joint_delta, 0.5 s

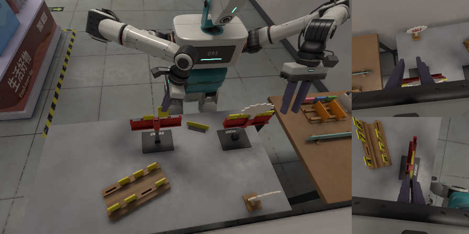R joints 142 42 -118 115 -60 98 152, 361 -243 1073, 0 -26 -97, -100 0 1, 5. L joints 148 40 -117 101 -66 82 -127, 489 199 1175, 42 0 -91, 0 -100 0, 35. Torso joints 331. Base. Camera 807 -293 1676, -54 13 -83, 14 99 6

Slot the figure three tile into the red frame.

R488506495518486481508495 B500500500
